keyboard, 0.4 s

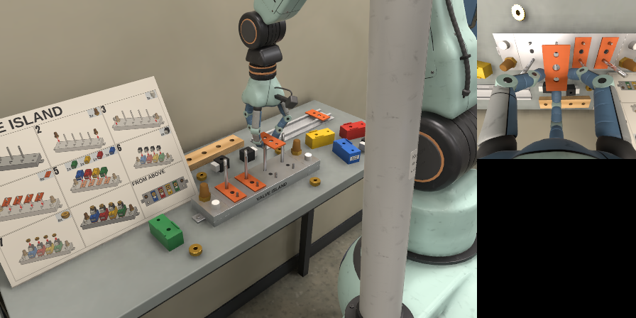R 46 460 819, 1 100 -1, -99 1 -16, 37, tips 0 -28 146, 24 13 146, -21 12 146. Base. Camera 586, -2 54 84, 100 3 0

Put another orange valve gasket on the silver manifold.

> f8 x14
